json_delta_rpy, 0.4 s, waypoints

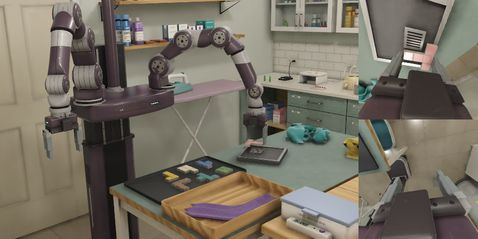R 323 -432 196, 0 0 -100, 0 -100 0, 94. L 417 417 59, 0 -1 -100, -89 -46 0, 76. Base. Camera 1657 -1014 656, -75 61 -25, 64 77 -4

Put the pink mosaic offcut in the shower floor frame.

{"right": {"position": {"x": -0.2, "y": -0.5, "z": -0.2}}, "left": {"position": {"x": 1.2, "y": 9.3, "z": -5.6}, "rotation": {"roll": 0.6, "pitch": 0.2, "yaw": -1.3}, "grip": 0.70}}
